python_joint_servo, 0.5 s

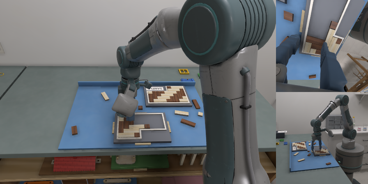R joints -10 19 109 4 61 -69, 469 95 61, -17 3 -98, -96 22 17, 63. Torso joints 29. Base. Camera -37 245 597, 75 -26 -61, -30 -95 4
arm.servo_j([-0.178, 0.327, 1.909, 0.073, 1.068, -1.209])
arm.gripper.move(0.063)
torso.move(0.029)
base.move(0.000, 0.000, 0.000)

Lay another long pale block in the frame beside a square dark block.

arm.servo_j([-0.226, 0.576, 1.500, 0.037, 1.233, -1.377])
